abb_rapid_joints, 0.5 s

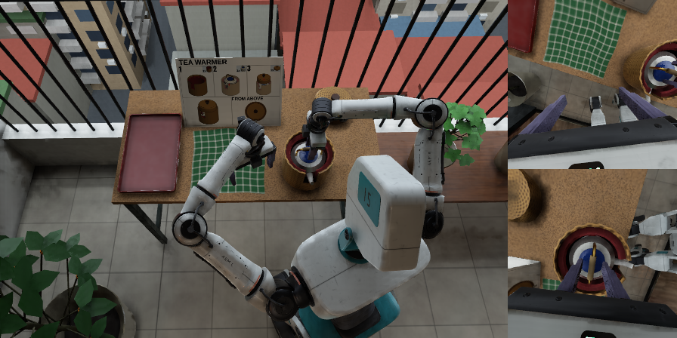R joints 127 27 -120 95 -58 78 -9, 462 -129 167, 0 0 -100, -91 41 0, 46. L joints 118 29 -94 91 -66 99 -117, 451 119 239, 0 0 -100, 0 -100 0, 128. Torso joints 268. Base. Camera -9 341 1335, 38 -19 -90, -46 -89 -1
T_ROB_R: MoveAbsJ [127.3,26.8,-119.9,95.4,-57.7,77.8,-9.5], vmax, fine, tool0;
T_ROB_R: g_MoveTo 46.5;
T_ROB_L: MoveAbsJ [117.7,28.9,-94.0,90.7,-65.6,99.0,-117.1], vmax, fine, tool0;
T_ROB_L: g_MoveTo 128.0;
Set_torso [268.4];
Set_base [0.0,0.0,0.0];

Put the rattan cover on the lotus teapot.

T_ROB_R: MoveAbsJ [131.9,31.0,-115.8,93.8,-53.8,81.3,-12.2], vmax, fine, tool0;
T_ROB_R: g_MoveTo 59.7;
T_ROB_L: MoveAbsJ [117.7,28.9,-94.0,90.6,-65.6,99.1,-117.1], vmax, fine, tool0;
Set_base [-0.3,-0.1,0.0];
